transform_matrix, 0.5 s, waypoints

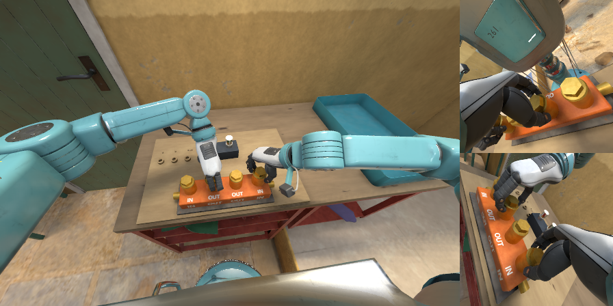R 399 -137 115, 0 0 -100, 84 54 0, 40, tips 14 19 124, 24 74 125, 6 74 125. L 400 13 114, 0 -3 -100, 96 29 -1, 40, tips 18 -18 125, 24 -73 126, 7 -74 125. Base. Head -8 51. Camera 159 -10 536, 62 -8 -78, -13 -99 0
right matrix: -0.539 0.842 -0.003 0.399 0.842 0.539 0.002 -0.137 0.003 -0.001 -1.000 0.115; gripper: 0.040; thumb: 0.014 0.019 0.124; index: 0.024 0.074 0.125; middle: 0.006 0.074 0.125
left matrix: -0.286 0.958 -0.001 0.400 0.958 0.285 -0.027 0.013 -0.026 -0.009 -1.000 0.114; gripper: 0.040; thumb: 0.018 -0.018 0.125; index: 0.024 -0.073 0.126; middle: 0.007 -0.074 0.125
base: 0.000 0.000 0.000
head: -0.132 0.893

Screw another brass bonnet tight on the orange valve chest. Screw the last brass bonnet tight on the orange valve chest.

right matrix: -0.444 0.896 0.003 0.399 0.896 0.444 0.003 -0.139 0.001 0.004 -1.000 0.115; gripper: 0.049; thumb: 0.015 0.014 0.124; index: 0.024 0.078 0.125; middle: 0.007 0.079 0.125
left matrix: -0.188 0.982 -0.002 0.399 0.982 0.188 -0.018 0.013 -0.017 -0.005 -1.000 0.114; gripper: 0.049; thumb: 0.017 -0.015 0.125; index: 0.024 -0.078 0.126; middle: 0.007 -0.078 0.125
head: -0.131 0.892
